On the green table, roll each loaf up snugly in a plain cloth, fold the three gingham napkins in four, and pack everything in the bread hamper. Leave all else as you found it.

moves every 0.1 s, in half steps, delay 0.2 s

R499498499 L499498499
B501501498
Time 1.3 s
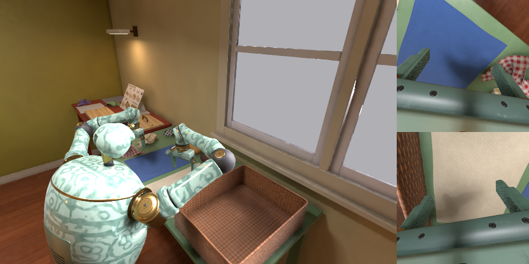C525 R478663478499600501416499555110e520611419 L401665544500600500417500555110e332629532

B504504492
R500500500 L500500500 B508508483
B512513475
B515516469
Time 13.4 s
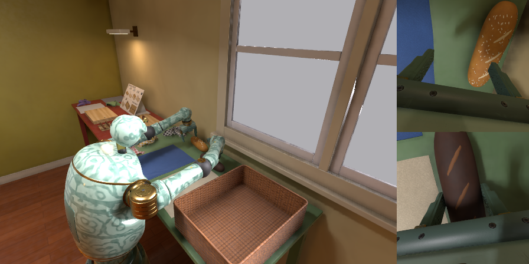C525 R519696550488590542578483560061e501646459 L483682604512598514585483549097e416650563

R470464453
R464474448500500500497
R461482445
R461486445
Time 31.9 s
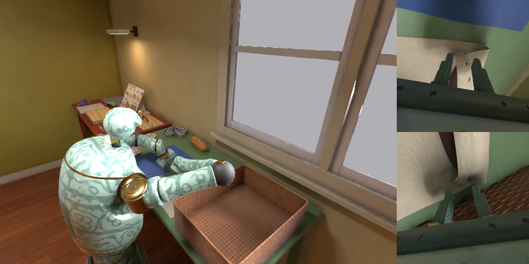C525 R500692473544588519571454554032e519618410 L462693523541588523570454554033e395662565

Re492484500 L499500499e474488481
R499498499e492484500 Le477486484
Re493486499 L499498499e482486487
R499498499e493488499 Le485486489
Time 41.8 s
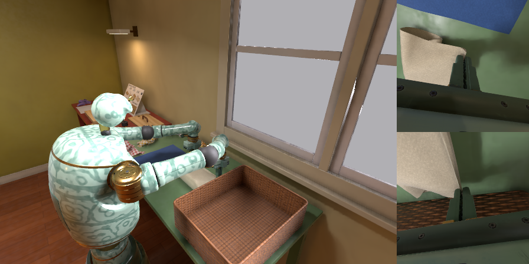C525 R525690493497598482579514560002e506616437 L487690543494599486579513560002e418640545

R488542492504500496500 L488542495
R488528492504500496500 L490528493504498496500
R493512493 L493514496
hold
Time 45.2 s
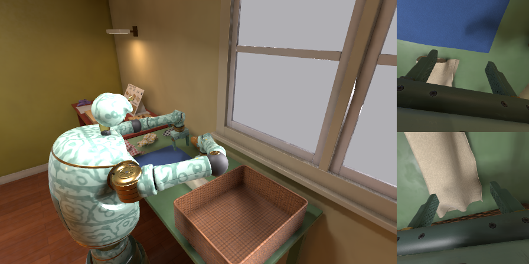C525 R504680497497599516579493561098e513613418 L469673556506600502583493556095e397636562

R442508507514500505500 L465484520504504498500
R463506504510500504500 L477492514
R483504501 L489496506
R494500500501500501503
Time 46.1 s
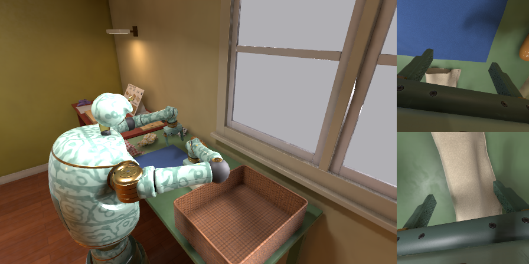C525 R489682499493595529579488560102e515618415 L460668562508600506584490553099e386635566

R499508501
R497520506
R498530509500498500500
R498534509500498500497
R496534510
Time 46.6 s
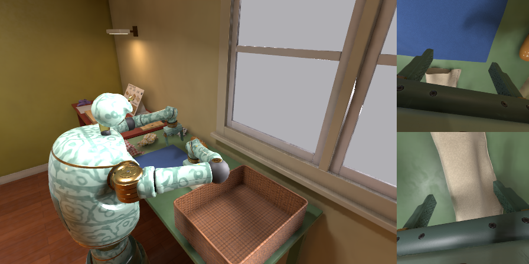C525 R489684499493595529579488560102e514619416 L460669562508600506584490553099e386635566

R496536510
R496536510
R496534510
R498526509
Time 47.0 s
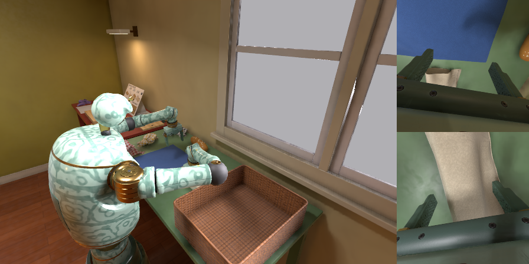C525 R488692502492595529579488561099e514624418 L460669562508600506584490553099e386635566

R499518504
R499508501
R497502500
hold
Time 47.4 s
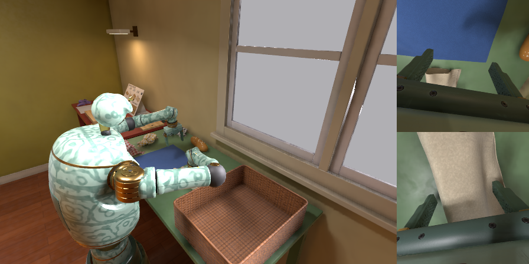C525 R488698504492595529579488560099e513628421 L460669562508600506584490553099e386635566

hold
R500500500500500500497
R500500500500500500496
hold
R499498499500500500497
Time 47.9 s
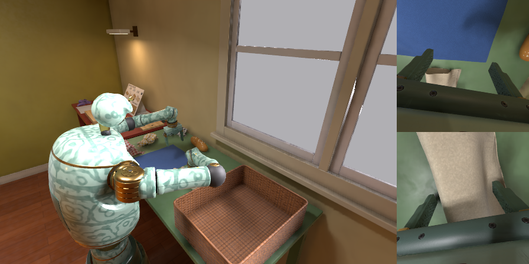C525 R488699504492595529579488560096e512628421 L460669562508600506584490553099e386635566

hold
R499498499500500500497
hold
R500498500501500499497
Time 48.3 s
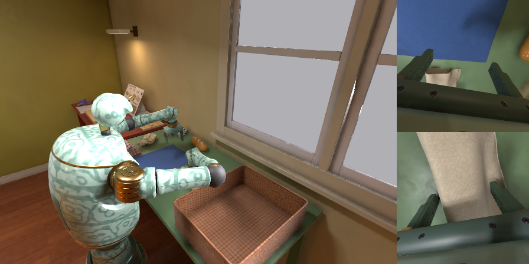C525 R488699504492595529579488560092e512628421 L460669562508600506584490553099e386635566

hold
R500500500500500500497
R499500499
R499500499500500500497
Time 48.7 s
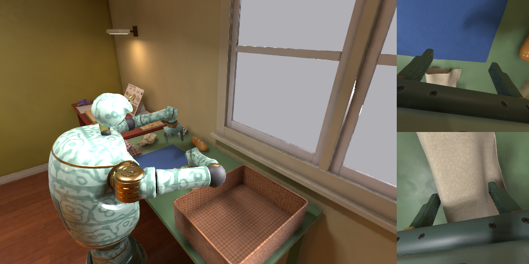C525 R488699504493595529579488560086e512628421 L460669562508600506584490553099e386635566

hold
R499498499500500500497
hold
R500498500500500500497
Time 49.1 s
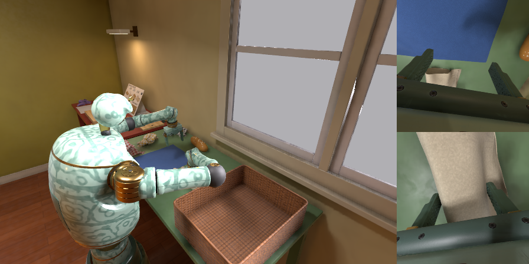C525 R488699504493595529579488560080e512628421 L460669562508600506584490553099e386635566

hold
R500500500500500500497
hold
hold
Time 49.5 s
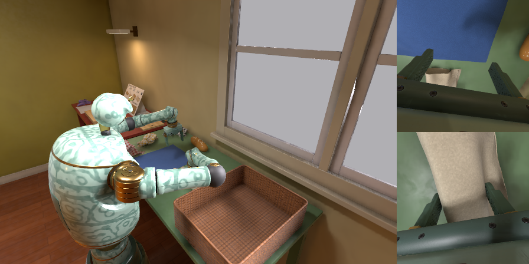C525 R488699504492595529579488560073e512628421 L460669562508600506584490553099e386635566

hold
hold
R499498499500500500496
R499498499500500500509
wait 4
R500488500
R501476501
R506464503501500499500
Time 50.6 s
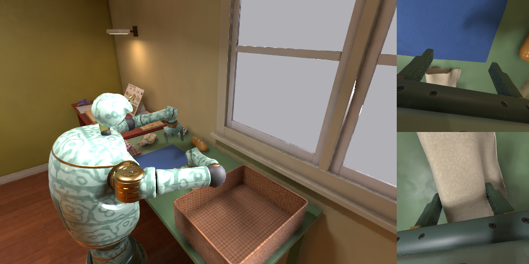C525 R488698504492595529579488560073e512628421 L460669562508600506584490553099e386635566

R509456505
R512454508500500500497
R516458512500500500496
R519464515
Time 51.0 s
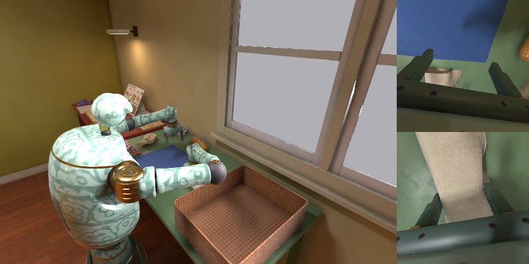C525 R489691505493595529579487560072e513624421 L460668562508600506584490553099e386635566

R521468516500500500497
R512482511
R503494503500500500497
hold
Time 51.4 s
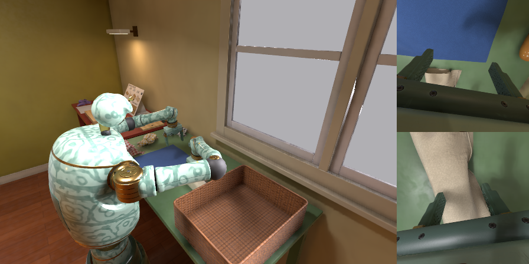C525 R493683508492595529579488561065e513620422 L460669562508600506584490553099e386635566

R499498499500500500497
hold
R500500500500500500497
R500500500
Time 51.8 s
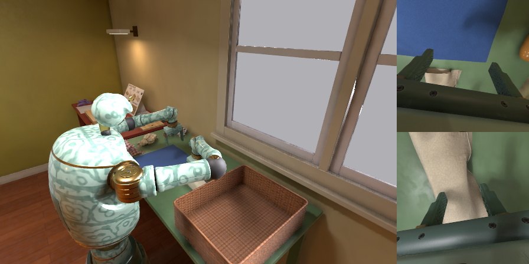C525 R493683508492595529579488561059e513620422 L460669562508600506584490553099e386635566

R500500500500500500497
hold
R499498499500500500497
hold
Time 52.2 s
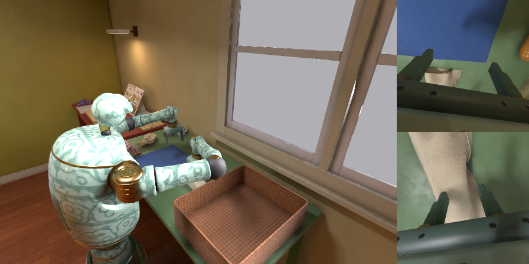C525 R493683508492595529579488561053e513620422 L460669562508600506584490553099e386635566

R499498499500500500497
hold
R500500500500500500497
hold
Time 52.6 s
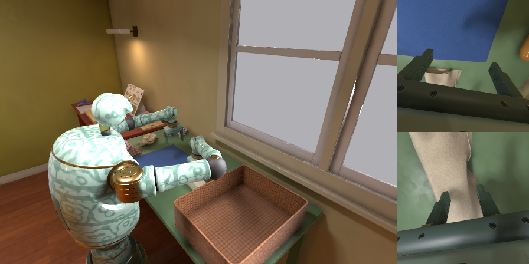C525 R493683508492595529579488561047e513620422 L460669562508600506584490553099e386635566

R499498499500500500497
R499498499
R500498500501500499497
hold
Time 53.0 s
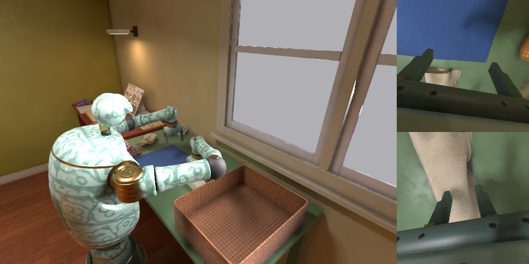C525 R493683508492595529579488561041e513620422 L460669562508600506584490553099e386635566

R499500499500500500497
hold
R499498499500500500497
R500498500
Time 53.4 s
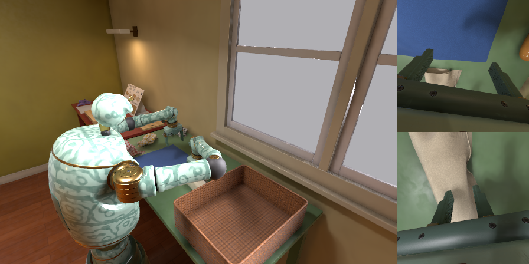C525 R493683508492595529579488561035e513620422 L460669562508600506584490553099e386635566

R500498500500500500497
hold
R499500499500500500497
hold
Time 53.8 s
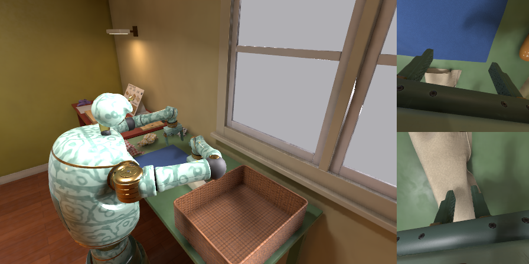C525 R493683508492595529579488561029e513620422 L460669562508600506584490553099e386635566

R499500499500500500497
R500498500
R500498500500500500497
hold
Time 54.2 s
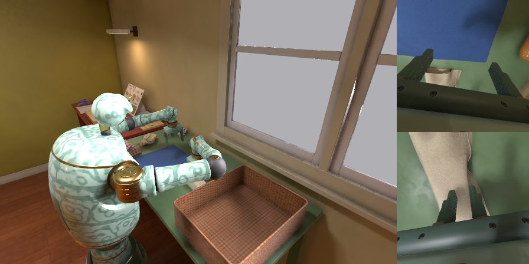C525 R493683508492595529579488561023e513620422 L460669562508600506584490553099e386635566

R499498499500500500497
hold
R499500499500500500497
R500500497500500500503
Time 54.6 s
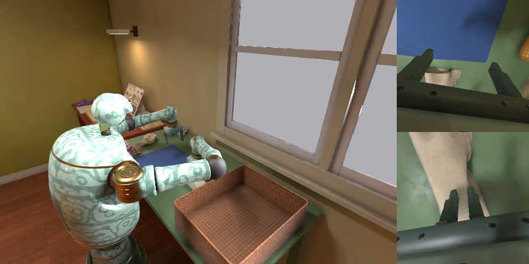C525 R493683508492595529579488561017e513620422 L460669562508600506584490553099e386635566

R497500492499500501500
R492500488496500502536
R488500481494500503500
R485502478493500505537
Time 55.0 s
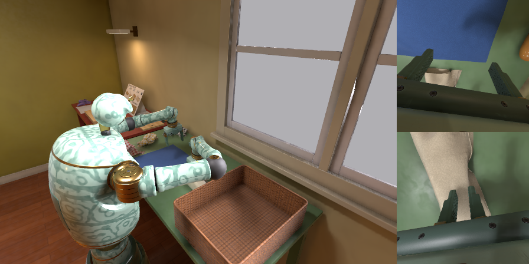C525 R493683507492596528579489561034e513620422 L460669562508600506584490553099e386635566

R485502475493502505500
R486502477493502505518
R489502482494500503500
R492502488496500502500
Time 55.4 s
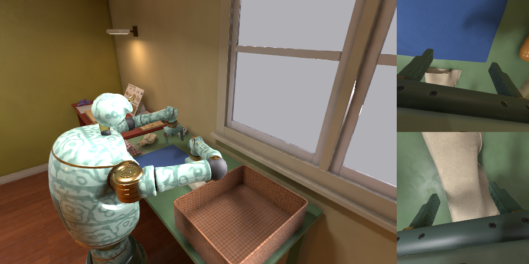C525 R490684502489597524579494561100e513619420 L460669562508600506584490553099e386635566

R495500493
hold
hold
R499512501
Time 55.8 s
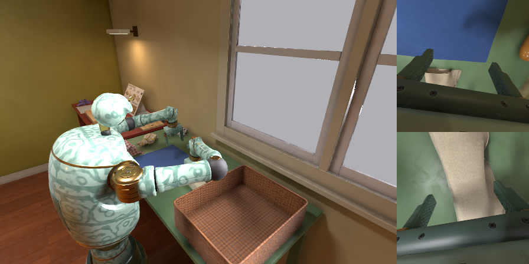C525 R489684500488597521579497561102e513619419 L460669562508600506584490553099e386635566

R496526504
R493538507
R493546510
R493550510
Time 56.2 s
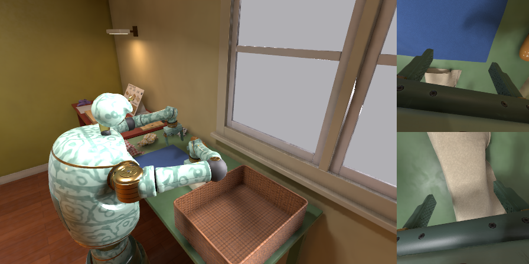C525 R488688501488597521579497561102e513621420 L460669562508600506584490553099e386635566

R492548509
R493538507
R496524504
R499512501
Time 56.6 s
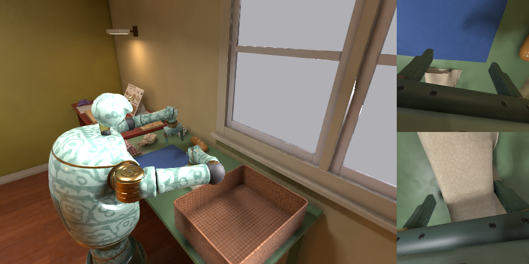C525 R487699503488597521579497561102e512627424 L460669562508600506584490553099e386635566

hold
hold
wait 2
R500498500500498500497
hold
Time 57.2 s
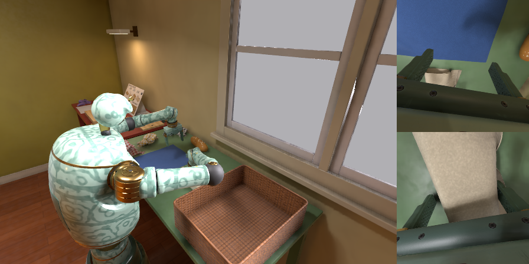C525 R487701504488597521580497561102e511629425 L460669562508600506584490553099e386635566

hold
R499498499500500500497
hold
R499500499501502499497
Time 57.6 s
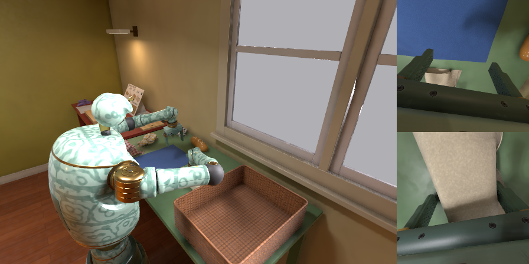C525 R487701504488597521579497561096e511629425 L460669562508600506584490553099e386635566

hold
R499500499500500500497
R500498500
R500498500500500500497
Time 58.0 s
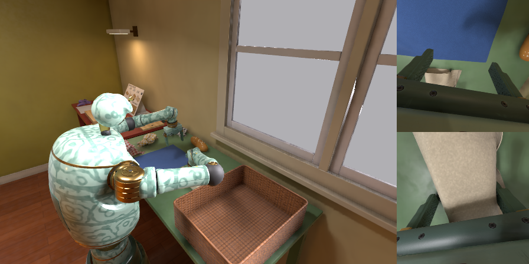C525 R487701504488597522579496561090e511629424 L460669562508600506584490553099e386635566

hold
R499498499500500500497
hold
R499500499500500500497
